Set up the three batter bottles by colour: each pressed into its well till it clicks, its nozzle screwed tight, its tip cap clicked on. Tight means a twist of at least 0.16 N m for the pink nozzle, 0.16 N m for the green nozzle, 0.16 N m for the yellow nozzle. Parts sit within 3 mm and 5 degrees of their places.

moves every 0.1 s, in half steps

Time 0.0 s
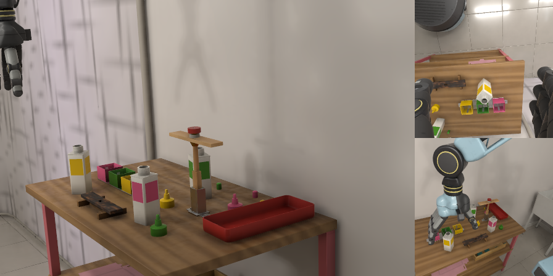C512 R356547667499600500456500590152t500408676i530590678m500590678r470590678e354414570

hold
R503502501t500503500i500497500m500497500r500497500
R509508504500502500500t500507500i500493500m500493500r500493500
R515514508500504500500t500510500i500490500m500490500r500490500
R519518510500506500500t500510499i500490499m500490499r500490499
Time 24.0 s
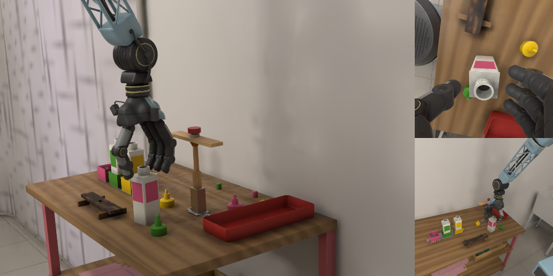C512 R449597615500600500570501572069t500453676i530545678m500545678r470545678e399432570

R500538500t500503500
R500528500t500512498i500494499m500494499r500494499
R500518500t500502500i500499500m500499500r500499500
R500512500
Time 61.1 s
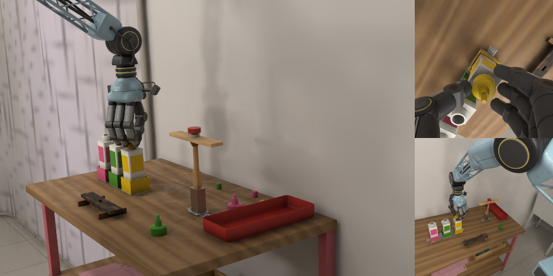C512 R434591683500600500465500406041t500468677i530524678m500533679r470523678e357460621

R500498500500404500500r500511500
R500500500500404500500t500497499m500502499r500508500
R500500500498404501500i500503500m500499500
R500500500498404501500m500497500
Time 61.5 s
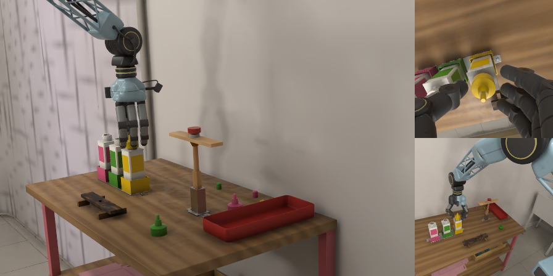C512 R434590683500600500534500406050t500463676i530533678m500537678r470534678e365456617

R499500498500402500500
R501500497501402502500
R501498497501400502500
R502498499500400500500
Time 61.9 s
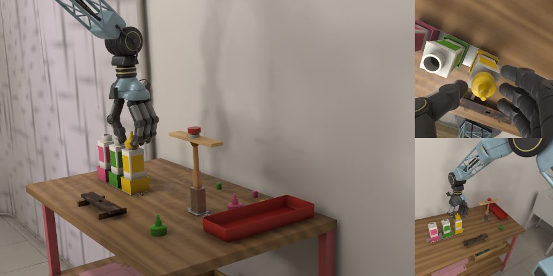C512 R434590683500600500588500452048t500463676i530534678m500534678r470534678e373453612

R500500500500400500500
R500500500498400501500
R500500500498400501500
R499500498500398500500
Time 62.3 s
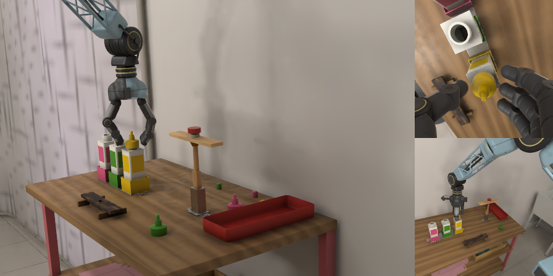C512 R434591683500600499597500523047t500463676i530534678m500534678r470534678e381451607

R499498498501398502500
R502498499501400502500
R502500499498400501500
R500502500498400501500e534504482
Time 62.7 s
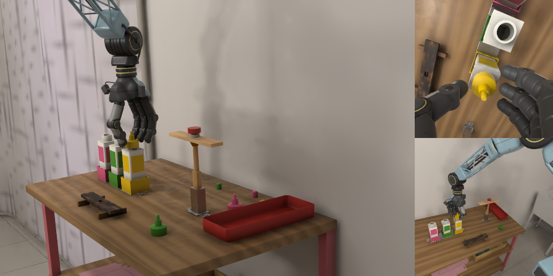C512 R434590683500600500556500583047t500463676i530534678m500534678r470534678e389451602

R500500500500398500500
R502500499500398500500
R501500497500400500500
R499500498498400501500
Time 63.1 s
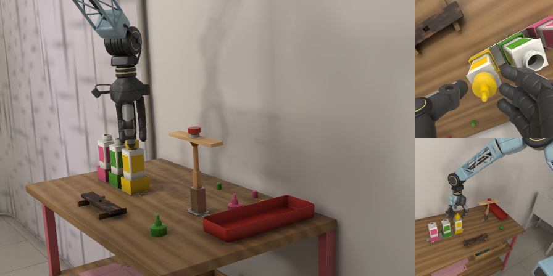C512 R434590683501600500486500599047t500463676i530534678m500534678r470534678e397452598

R500500500498400501500
R502500499498400501500
R502500499500398500500
R500500500501398502500
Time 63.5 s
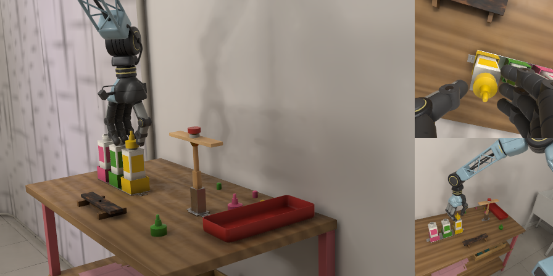C512 R434590683501600500423501563047t500463676i530534678m500534678r470534678e405454593

R500500500499400503500
R502500499498402501500
R500500500500404500500
R498500501500404500500
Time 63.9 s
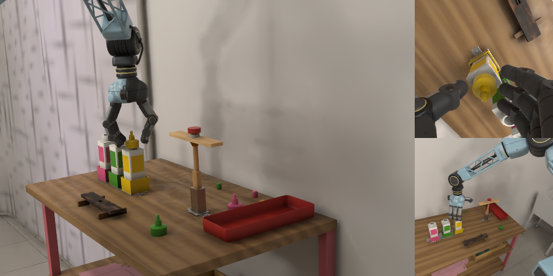C512 R434590683500600500400500497047t500463676i530534678m500534678r470534678e413457588

R500500500500404500500
R502502499500404500500
R499502498500404500500
R500500500498406501500
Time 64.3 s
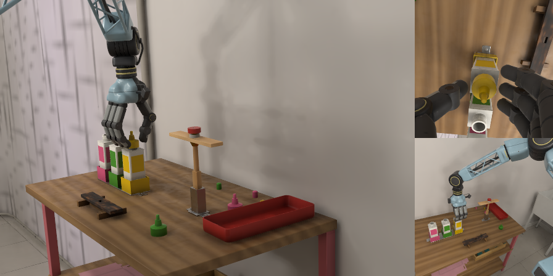C512 R434590683500600500426501433047t500463676i530534678m500534678r470534678e420461584

R500500500498410501500t500501500m500499500r500499500
R500504500500428500500
R500508500501450502500
R498508501501474502500
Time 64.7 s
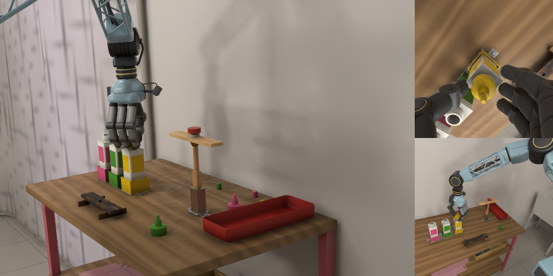C512 R434591683500600500470500404046t500464676i530534678m500534678r470533678e425466582

R500504500500492500500
hold
hold
Rt500501500i500499500m500498500r500498500
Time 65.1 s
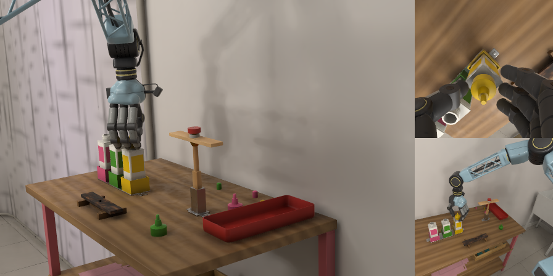C512 R434592683500600500474500403046t500464676i530534678m500533678r470533678e426466582

Rt500504500i500495500m500495500r500495500
Rt500508500i500492500m500492500r500492500
Rt500510500i500490500m500490500r500490500
Rt500512500i500489500m500489500r500489500
